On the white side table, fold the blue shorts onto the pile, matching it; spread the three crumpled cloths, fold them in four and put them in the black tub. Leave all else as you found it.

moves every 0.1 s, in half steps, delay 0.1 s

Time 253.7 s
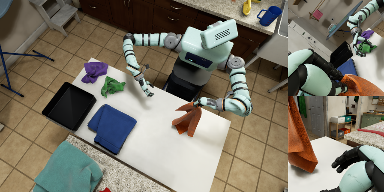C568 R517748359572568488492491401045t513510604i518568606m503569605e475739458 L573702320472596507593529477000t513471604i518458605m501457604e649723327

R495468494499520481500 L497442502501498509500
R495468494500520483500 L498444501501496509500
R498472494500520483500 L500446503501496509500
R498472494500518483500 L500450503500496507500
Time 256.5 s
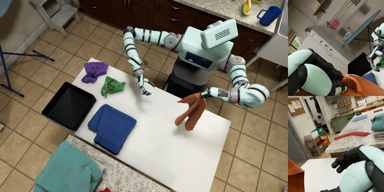C568 R514733353582542461457500410045t513510604i518568606m503569605e476730464 L571676321459591508589542483000t513470604i518458605m503457604e643706332

hold
hold
hold
hold
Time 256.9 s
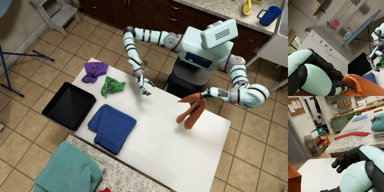C568 R514733354582542461457500410045t513510604i518568606m503569605e476730464 L571676321459591508589542483000t513470604i518458605m503457604e643706332

hold
hold
hold
hold
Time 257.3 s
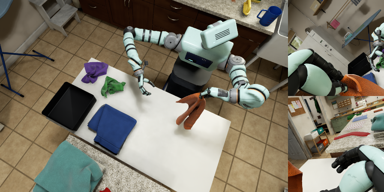C568 R514733353582542461457500410045t513510604i518568606m503569605e476730464 L571676321459591508589542483000t513470604i518458605m503457604e643706332

hold
hold
hold
hold
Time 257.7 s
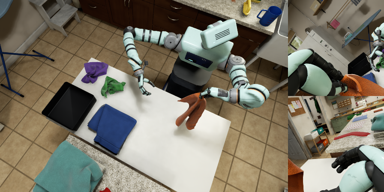C568 R514733353582542461457500410045t513510604i518568606m503569605e476730464 L571676321459591508589542483000t513470604i518458605m503457604e643706332

hold
hold
hold
hold
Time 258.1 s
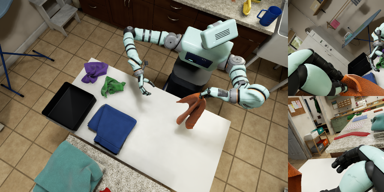C568 R514733353582542461457500410045t513510604i518568606m503569605e476730464 L571676321459591508589542483000t513470604i518458605m503457604e643706332

hold
hold
hold
hold
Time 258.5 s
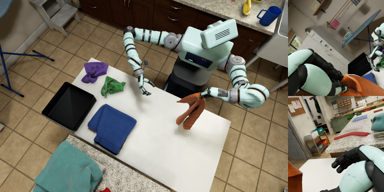C568 R514733353582542461457500410045t513510604i518568606m503569605e476730464 L571676321459591508589542483000t513470604i518458605m503457604e643706332

hold
hold
hold
hold
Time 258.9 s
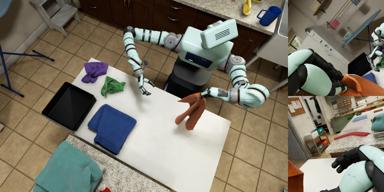C568 R514733353582542461457500410045t513510604i518568606m503569605e476730464 L571676321459591508589542483000t513470604i518458605m503457604e643706332

hold
hold
hold
hold
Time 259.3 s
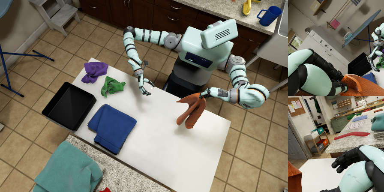C568 R514733353582542461457500410045t513510604i518568606m503569605e476730464 L571676321459591508589542483000t513470604i518458605m503457604e643706332

hold
hold
R510480480499494496500t500502500i500498500m500498500
R520464459498486494500t500505500i500495500m500495500
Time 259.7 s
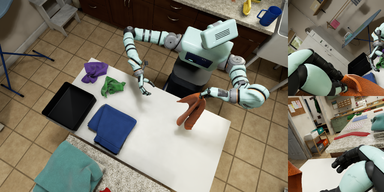C568 R515732352583541462458500409045t513510604i518568606m503568605e475731461 L571675321459591508589542483000t513470604i518458605m503457604e643706332

R526456447498482494500m500495500
R531456443499480491500t500505500i500494500m500495500
R536456444497476490500t500504500m500496500
R540458449496474491500t500504499i500495499m500498499
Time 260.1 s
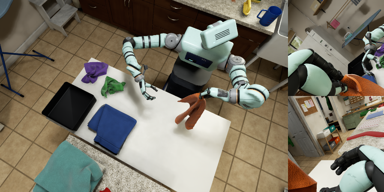C568 R521723340590535476474502404034t513516605i518562606m503562605e476738440 L571676320459591508589542483000t513470604i518458605m503457604e643706332

R544464456496474491500t501516496i499488497m500494498
R548472460496474488500t500501500i500498500m500499500
R550484466497476490500t501510498i500494498m500496499
R551494475499480491500t499493502i500506501m500502501
